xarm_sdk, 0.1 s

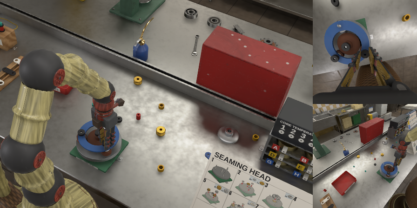R 377 107 135, 0 0 -100, 4 -100 0, 27. Base. Camera -287 -689 1467, 52 44 -73, 68 -73 5
arm.set_servo_cartesian([377.0, 106.6, 134.6, -179.8, 0.1, 2.2])
arm.set_gripper_position(172)
base.move(0.0, 0.0, 0.0)

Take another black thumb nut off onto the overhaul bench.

arm.set_servo_cartesian([380.7, 93.7, 156.4, -179.9, 0.1, -13.3])
arm.set_gripper_position(123)
base.move(0.2, -0.1, 0.0)
